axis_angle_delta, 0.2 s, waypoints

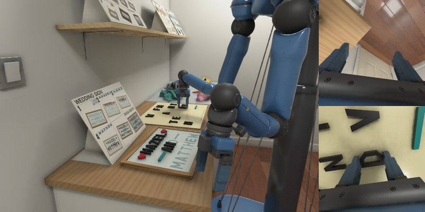R 350 -528 28, 0 0 -100, -96 28 0, 49. L 374 435 108, 17 12 -98, -30 95 6, 94. Base. Camera 501 944 463, 1 -96 -28, -100 -1 -2

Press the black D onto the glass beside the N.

right position: 0.2 1.4 1.5; gripper: 3.9
left position: 0.0 0.0 0.0
base: 0.0 0.0 0.0
